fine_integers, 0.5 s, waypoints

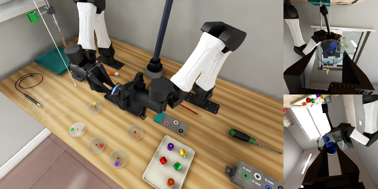R 341 -4 168, 0 100 0, -99 0 13, 24. L 342 19 174, 0 -100 0, 99 0 14, 69. Camera 618 312 634, -53 -35 -77, -54 84 -1
34116,-429,16847,-11444,13050,13017,2389,34242,1911,17395,12713,11058,-11028,6867

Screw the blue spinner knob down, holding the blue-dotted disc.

33543,-405,17215,-3539,20364,20418,1996,34418,1911,17414,15602,2585,-2532,5881
